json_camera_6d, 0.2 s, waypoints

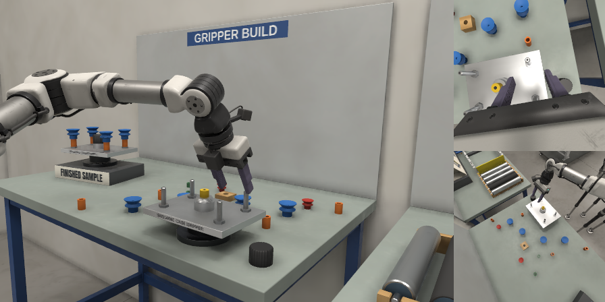R 17 74 786, 28 80 53, 82 10 -57, 61. Base. Camera 335, 2 -99 -16
{"arm": {"position": [0.017, 0.074, 0.786], "rotation": [0.507, -0.593, 0.625, 0.816, 0.097, -0.570], "gripper": 0.061}, "base": [0.000, 0.000, 0.000]}

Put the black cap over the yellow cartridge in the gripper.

{"arm": {"position": [0.047, 0.103, 0.756], "rotation": [0.320, -0.402, 0.858, 0.944, 0.066, -0.322], "gripper": 0.074}, "base": [0.000, 0.000, 0.000]}
